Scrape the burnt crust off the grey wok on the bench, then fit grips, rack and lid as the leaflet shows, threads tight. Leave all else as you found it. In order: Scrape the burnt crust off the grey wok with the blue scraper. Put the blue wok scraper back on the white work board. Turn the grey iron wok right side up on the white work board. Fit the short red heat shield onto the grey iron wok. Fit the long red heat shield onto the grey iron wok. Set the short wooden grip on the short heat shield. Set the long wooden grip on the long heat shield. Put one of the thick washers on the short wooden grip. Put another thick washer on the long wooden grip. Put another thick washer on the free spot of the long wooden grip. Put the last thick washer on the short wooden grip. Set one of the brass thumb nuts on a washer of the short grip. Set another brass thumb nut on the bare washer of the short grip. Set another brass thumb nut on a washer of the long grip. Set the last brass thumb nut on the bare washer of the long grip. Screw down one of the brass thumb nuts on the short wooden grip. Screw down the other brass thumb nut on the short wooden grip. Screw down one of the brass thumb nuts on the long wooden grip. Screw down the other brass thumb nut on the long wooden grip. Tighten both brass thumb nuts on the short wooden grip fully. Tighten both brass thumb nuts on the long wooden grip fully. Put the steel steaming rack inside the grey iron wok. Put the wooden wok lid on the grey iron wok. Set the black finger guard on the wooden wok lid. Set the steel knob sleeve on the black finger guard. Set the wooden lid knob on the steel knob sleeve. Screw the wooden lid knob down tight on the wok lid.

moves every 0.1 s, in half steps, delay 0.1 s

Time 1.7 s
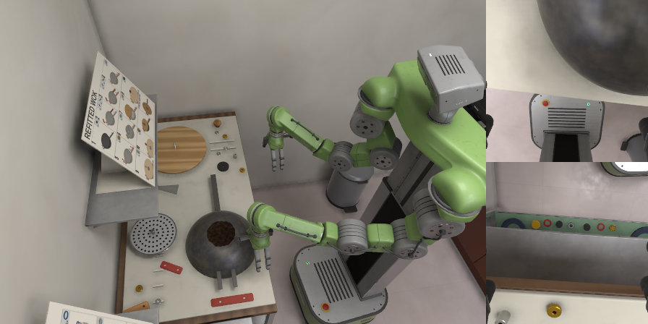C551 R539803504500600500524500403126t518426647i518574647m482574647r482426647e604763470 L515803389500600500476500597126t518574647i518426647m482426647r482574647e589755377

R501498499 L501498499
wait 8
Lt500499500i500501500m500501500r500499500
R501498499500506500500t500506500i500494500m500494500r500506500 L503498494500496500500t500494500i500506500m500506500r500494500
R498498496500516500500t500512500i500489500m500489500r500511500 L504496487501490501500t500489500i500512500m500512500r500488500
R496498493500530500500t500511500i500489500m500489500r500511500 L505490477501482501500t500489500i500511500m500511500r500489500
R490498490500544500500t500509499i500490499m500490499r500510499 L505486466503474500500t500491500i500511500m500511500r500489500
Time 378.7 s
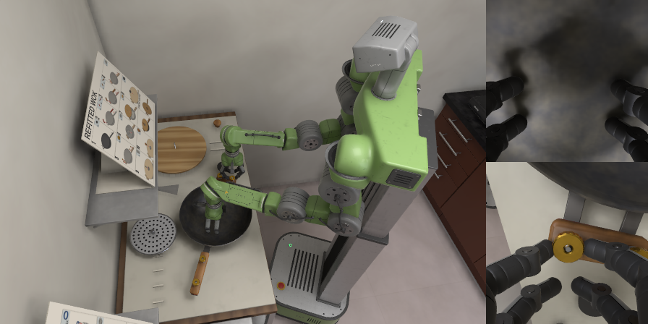C551 R492807481501600501400501498021t518483647i518521647m482509647r482489647e568747483 L473824430500600500519500598071t518543647i518456647m482457647r482543646e542745401

R499502499500502500500m500495499r500506499 Li500501500
R499502499t500503499i500496499r500502499
Rt500513495i500481493m500483491r500516492
R500500500500502500500t500522489i500468484m500471481r500528482
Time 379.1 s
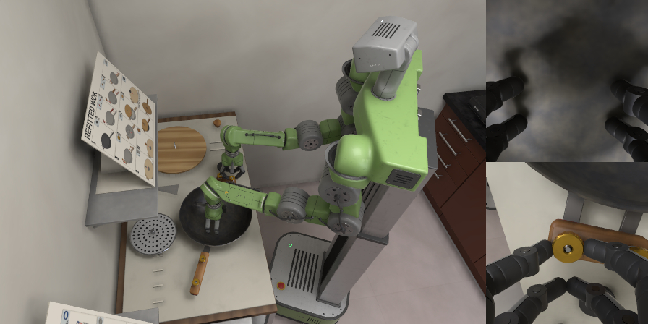C551 R492807481501600501400501499021t518483647i518520647m482506647r482492646e568747483 L473824430500600500519500598071t518543647i518457647m482457647r482543646e542745401

Rt500527486i500462478m500465475r500534476
Rt500525487m500466476 Li500502501
Rm500467476 Lr500498502
Rr500533478
hold
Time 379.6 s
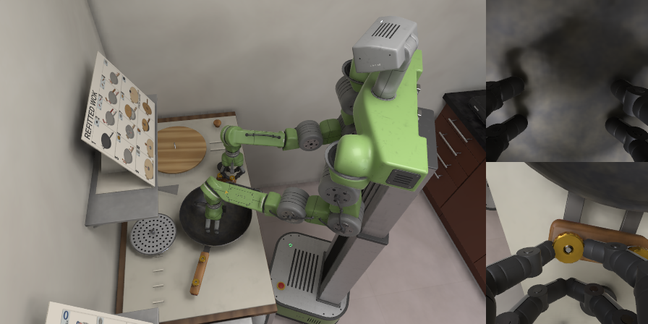C551 R492807481501600501400501500017t518485646i518518646m482504645r482494645e568747483 L473824430500600500519500598071t518543647i518457647m482457647r482543647e542745401

hold
R497498497499508499500 Li500502500r500499501
R496496496497514500500
R497496494499524501500
R500498494499534501500
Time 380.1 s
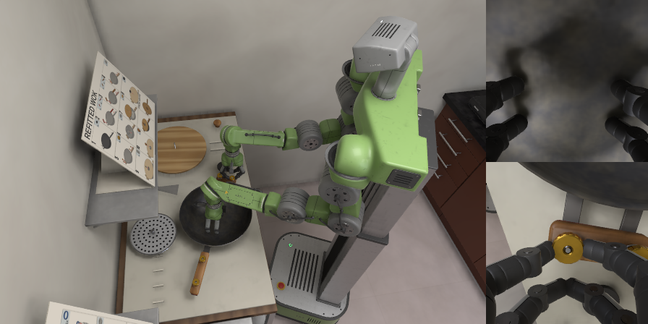C551 R492807481501600500400501504017t518485646i518518646m482504645r482494645e568746483 L473824430500600500519500598071t518543647i518457647m482457647r482543647e542745401

R501498496500538500500
R501496496500538500500
R500496494500530500500
R498498496499520501500
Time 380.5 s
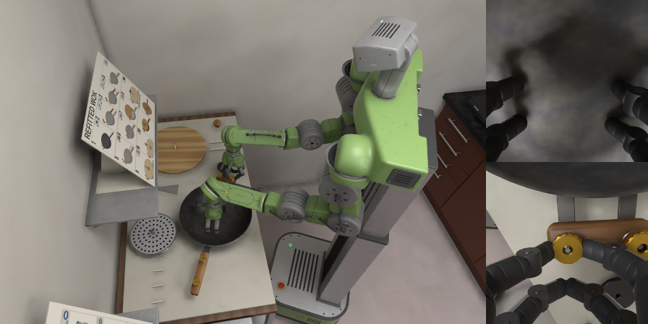C551 R493807481501600500404501528017t518485646i518518646m482504645r482494645e569745483 L473824430500600500519500598071t518543647i518457647m482457647r482543646e542745401

R498498496499514501500 Li500502500
R498496496499514501500
R498496496500514500500
R497498497500516500500
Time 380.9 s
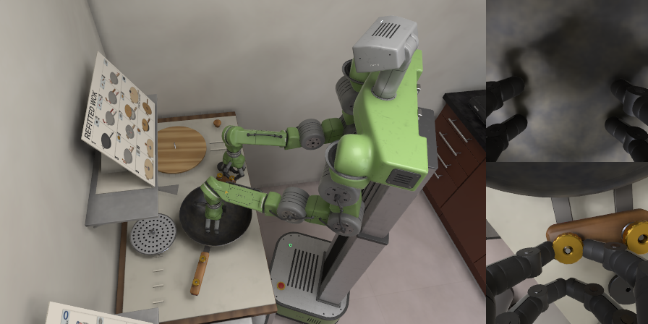C551 R493807481500600500408500539017t517485646i518518646m482504645r482494645e570745483 L473824430500600500519500598070t518543647i518457647m482457647r482543646e542745401

R498496496500524500500
R500496494499532501500
R500496494499532501500
R498498496499526501500i499463479 Lr500500502
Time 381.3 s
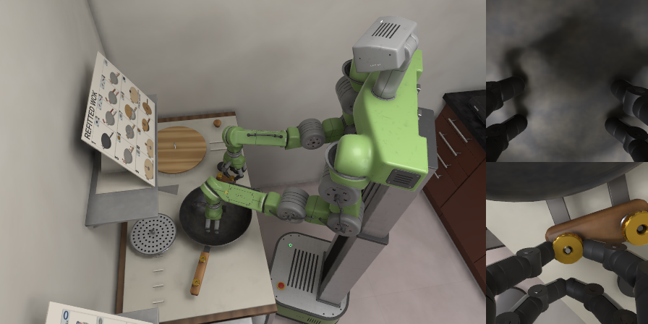C551 R494807480501600500416500555017t517485646i518518646m482504645r482494645e570744483 L473824430500600500519500598070t518543647i518457647m482457647r482543646e542745401

R498498496500516500500i499463480
R496496496500508500500i499463480
Rt502525487i499463479
Ri498463479 Lr500501501
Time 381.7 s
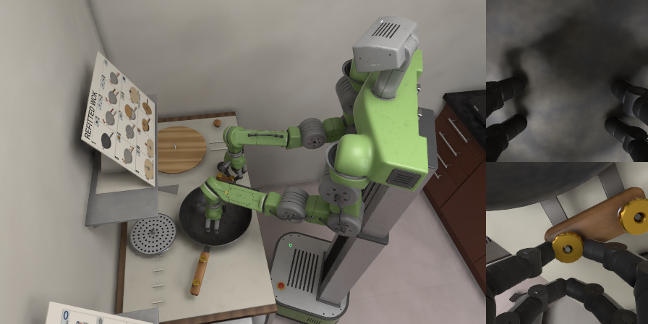C551 R495807480501600500422501562017t517485646i518518646m482504645r482494645e570744483 L473824430500600500519500598070t518543647i518458647m482457647r482542647e542745401

Rt501519491i499471486m500474483r500526484e503512500
R493496493497500503500t500507498i500489497m500490496r500510496 Li500501500
R491496492t499500500i500501500m500501500r500499500 Lm500503500
Rt500499500i500501500r500499500
